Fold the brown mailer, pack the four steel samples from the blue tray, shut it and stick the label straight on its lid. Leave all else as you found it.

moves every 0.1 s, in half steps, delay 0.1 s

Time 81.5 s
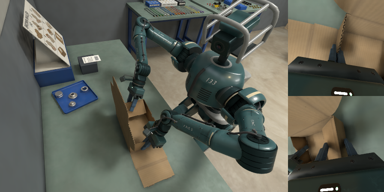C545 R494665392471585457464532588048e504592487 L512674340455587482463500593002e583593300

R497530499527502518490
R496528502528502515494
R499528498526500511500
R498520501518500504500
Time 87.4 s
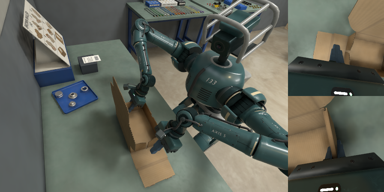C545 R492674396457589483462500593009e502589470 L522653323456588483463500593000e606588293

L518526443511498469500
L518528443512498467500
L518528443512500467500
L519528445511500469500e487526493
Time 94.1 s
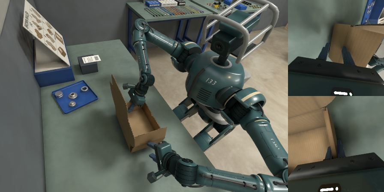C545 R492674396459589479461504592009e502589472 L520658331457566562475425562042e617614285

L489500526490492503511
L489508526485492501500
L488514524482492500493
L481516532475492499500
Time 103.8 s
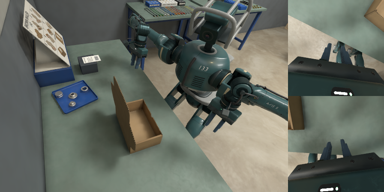C545 R497640454485598486434500575030e491603533 L586639351484598486434500575030e664602335

B494471537
B495475533
B496479528
B497483521
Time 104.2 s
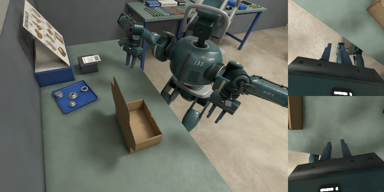C545 R490640453486598485425500566030e475603531 L590639362486598484426500567030e670602355

B497488515
B498494508
hold
hold
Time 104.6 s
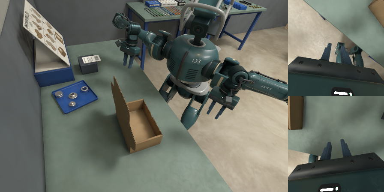C545 R487640453487598484422500563030e468603530 L592639367487598484423500563030e672602364

hold
hold
R463510485500502500540
R426520470498502501540
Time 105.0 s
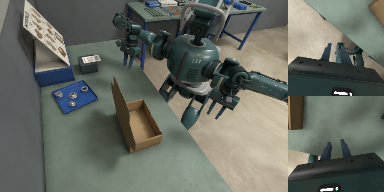C545 R487640453487598484422500563030e468603530 L592639366487598484423500564030e672602363

R415524465498502501538
R415524465499504503500
R415524465499504503500
R415522465
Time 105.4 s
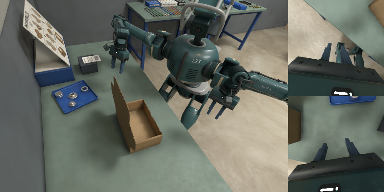C545 R470644446486598484424500564062e467605528 L592639366487598484423500564030e672602364

R413522466497502504500
R413524466497504504500
R415524465
R415522465499502503500
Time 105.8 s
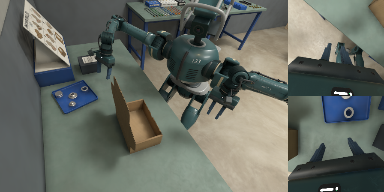C545 R451650438485597483425500566073e464604522 L592639366487598484423500564030e672602364

R415522465497504504500
R414522463
R414522463496502502500e489490447
R415522465496504502500
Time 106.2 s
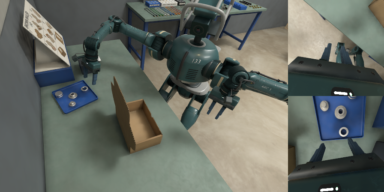C545 R429656429484597482426500568073e461601509 L592639366487598484423500564030e672602364

R415522465497504504500
R422522466
R452514477
R485504492
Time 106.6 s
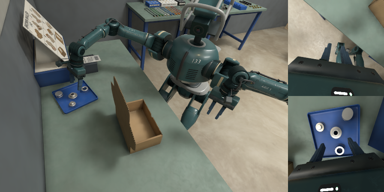C545 R414660423483597482428500569073e459602499 L592639366487598484423500564030e672602364

R497498499
hold
R499504498
R496522493
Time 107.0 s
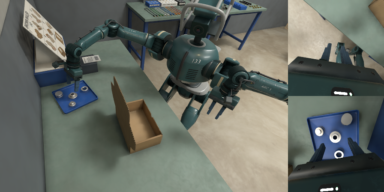C545 R412661422482597481428500569073e459603498 L592639366487598484423500564030e672602364

R493542486
R493552486e496512479
R494552492
R496542497
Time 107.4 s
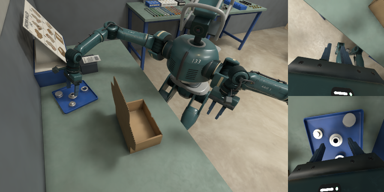C545 R410668420482597481428500569073e458605494 L592639366487598484423500564030e672602364

R499532498
R500518500
hold
R500502500
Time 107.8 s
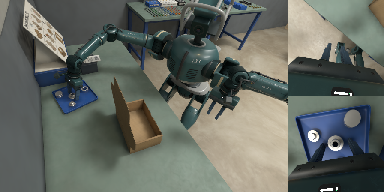C545 R410675419482597481428500569073e457607493 L592639366487598484423500564030e672602364

R500502500500500500460
R500502500500500500460
R500502500500500500460
R500502500500500500460
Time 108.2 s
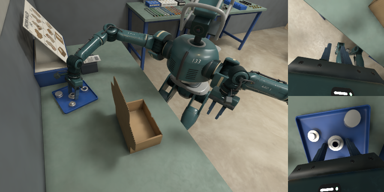C545 R410675419482597481428500569056e457607493 L592639366487598484423500564030e672602364

R500502500500500500460
R500502500500500500490
R500502500500500500490
R500502500500500500490
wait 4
R505458502
R516418505
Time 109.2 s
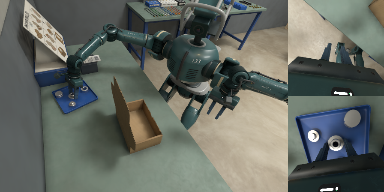C545 R410675419482596481428500569049e457608493 L592639366487598484423500564030e672602364

R542412508e509462531
R569436512e510468542
R586460514e509480545
R597476513
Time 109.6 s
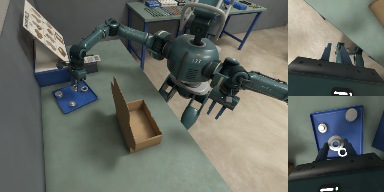C545 R419660421481596481428499569049e459601500 L592639366487598484423500564030e672602364

R601484513
R601482513
R599482514
R602484515501500497500e508490520
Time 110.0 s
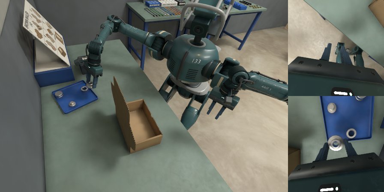C545 R441655424481596481428499569049e461600509 L592639366487598484423500564030e672602364

R601484513e507486514
R602482510e505484506
R601484500e503476489
R598486485499502498500e505464466
